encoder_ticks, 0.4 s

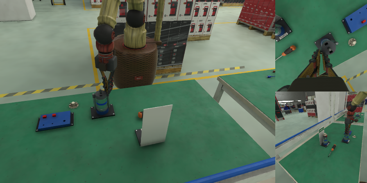R joints 27 11 35 95 -1 40 0, 504 -238 152, 0 -1 -100, -44 -90 1, 7. Torso joints 244. Base. Camera 1233 -266 677, -77 20 -60, 22 98 4
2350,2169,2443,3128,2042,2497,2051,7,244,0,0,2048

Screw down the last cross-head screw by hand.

2343,2172,2443,3123,2044,2500,2678,0,244,0,0,2048
